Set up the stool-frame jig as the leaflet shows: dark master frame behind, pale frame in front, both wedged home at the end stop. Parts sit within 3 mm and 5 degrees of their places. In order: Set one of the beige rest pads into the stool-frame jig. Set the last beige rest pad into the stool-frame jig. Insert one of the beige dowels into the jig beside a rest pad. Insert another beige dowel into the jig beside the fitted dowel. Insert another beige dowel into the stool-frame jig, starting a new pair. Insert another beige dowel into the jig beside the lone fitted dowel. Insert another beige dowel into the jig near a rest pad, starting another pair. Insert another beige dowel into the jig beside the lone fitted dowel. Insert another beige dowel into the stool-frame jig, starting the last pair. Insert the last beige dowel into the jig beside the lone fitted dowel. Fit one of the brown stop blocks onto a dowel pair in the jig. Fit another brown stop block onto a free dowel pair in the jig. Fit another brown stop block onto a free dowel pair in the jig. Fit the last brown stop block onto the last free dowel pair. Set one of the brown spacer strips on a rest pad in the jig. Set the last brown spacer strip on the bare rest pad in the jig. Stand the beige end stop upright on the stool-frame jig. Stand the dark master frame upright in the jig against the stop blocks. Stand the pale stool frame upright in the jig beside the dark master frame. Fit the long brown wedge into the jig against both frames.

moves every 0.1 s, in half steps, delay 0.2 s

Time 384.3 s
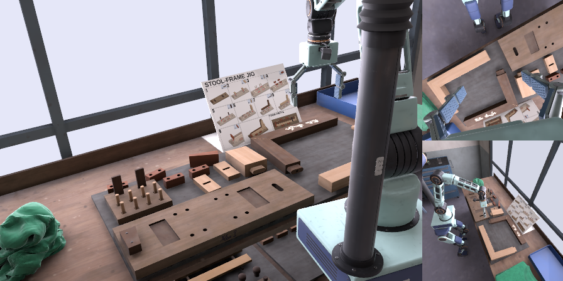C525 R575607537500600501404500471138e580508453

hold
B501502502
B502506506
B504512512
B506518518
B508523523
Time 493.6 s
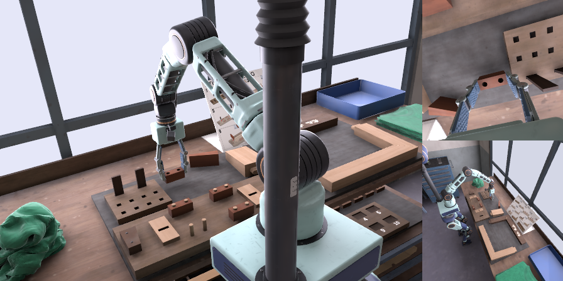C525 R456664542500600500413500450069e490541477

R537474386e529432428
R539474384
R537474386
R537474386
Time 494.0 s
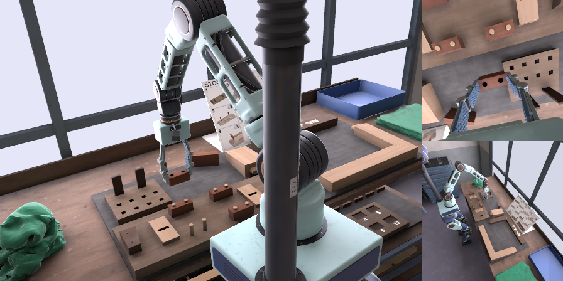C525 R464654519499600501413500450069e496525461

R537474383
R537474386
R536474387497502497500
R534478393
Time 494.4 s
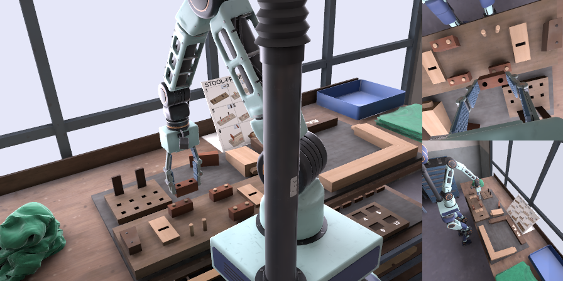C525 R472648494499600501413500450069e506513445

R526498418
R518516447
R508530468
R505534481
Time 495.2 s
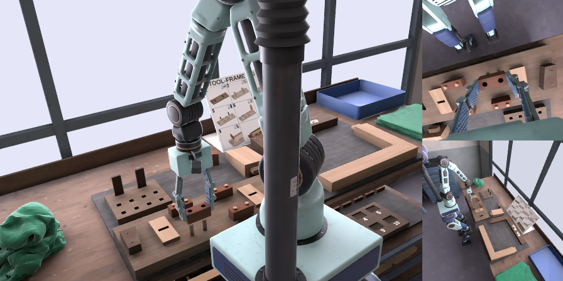C525 R481651467500600500413500451069e515507434

R500500500
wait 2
R498502499
R497506497500498500500
R497510497
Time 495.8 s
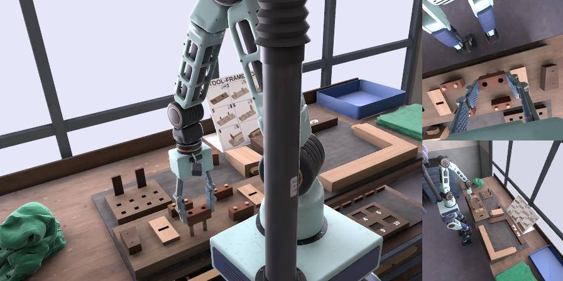C525 R481652467500600500413500451069e514508434

R500514500
R500520500
R500524500
R501526498
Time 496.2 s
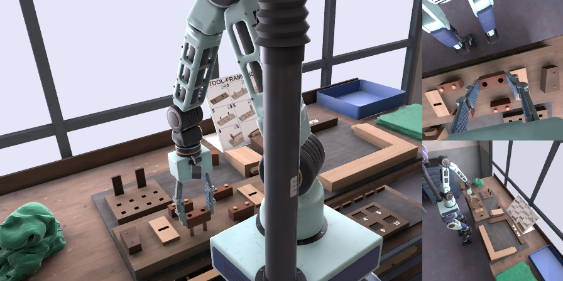C525 R481654467500600500413500450069e512509435

R501528498
R500528500
R500524500
R501514498
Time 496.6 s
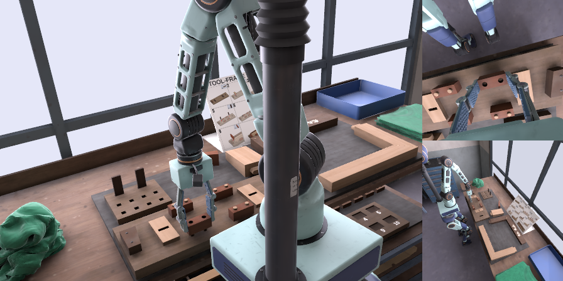C525 R481660466500600500413500450069e507511439

hold
R500504500
hold
R500504500500500500510
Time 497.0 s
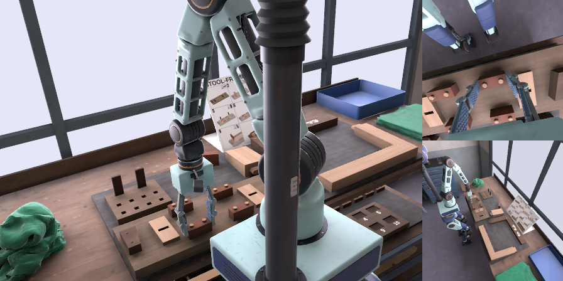C525 R481663466500600500413500450069e504512441

hold
hold
hold
R500496500
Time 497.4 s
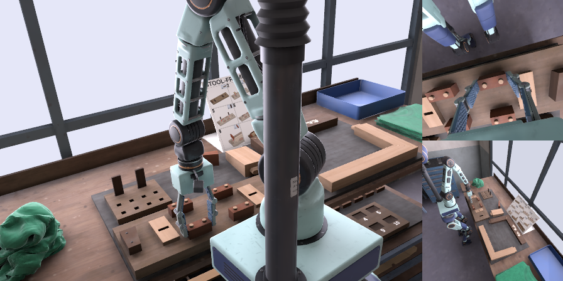C525 R481664466500600500413500450078e504513442

R500476500
R496456502500500500467
R483456514
R462466534
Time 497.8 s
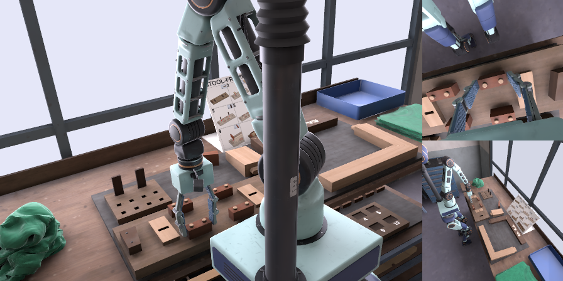C525 R481663466500600500413500450079e506512440

R433478556500500500500
R416486571
R405488580
R403488583
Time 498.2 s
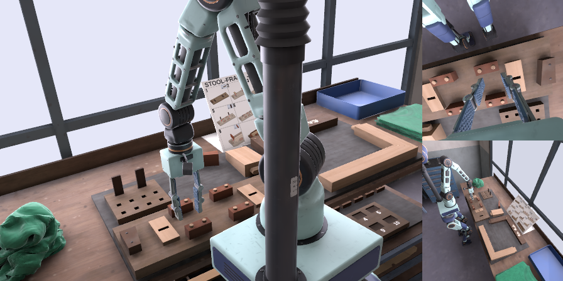C525 R473653473500600500413500450046e507511438

R400488584
R399488585
R402488585
R402488585502502504500
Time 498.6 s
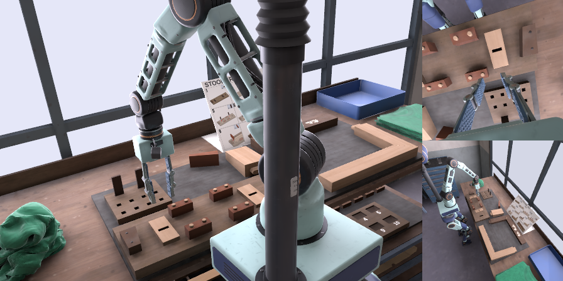C525 R451651491500600499413500450046e495519447

R400488584e445562538
R400488584
R408490577
R421492567
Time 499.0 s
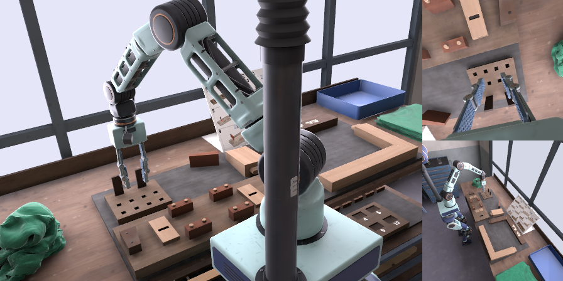C525 R430648509500600499413499451046e482531456

R443504547
R468516526
R488514511
R497504503503500503500
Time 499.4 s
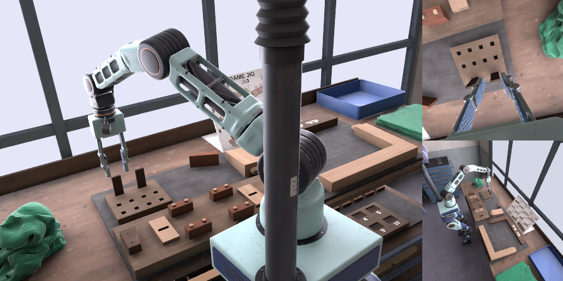C525 R414647523500600499413499451046e473548466

hold
hold
hold
hold
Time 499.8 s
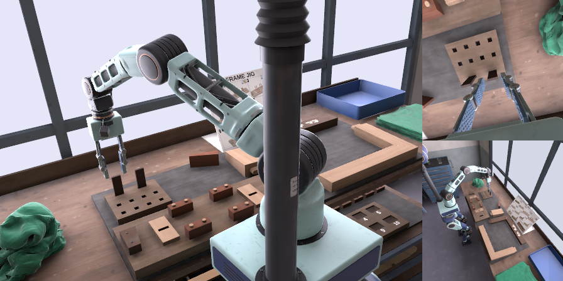C525 R412649524499600500413499451046e473550466

hold
R499520502
R497538503500498497500
R497544503
R497536500
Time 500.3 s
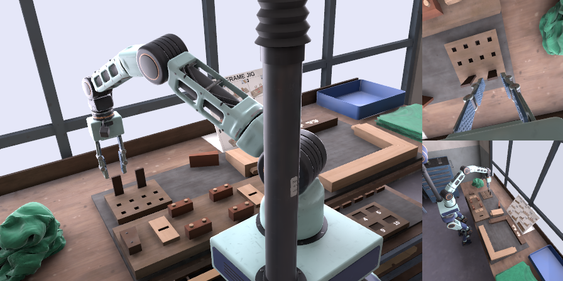C525 R412650524499600500413499451046e472550466

R500520500
R500508500
hold
R501500498500500500471
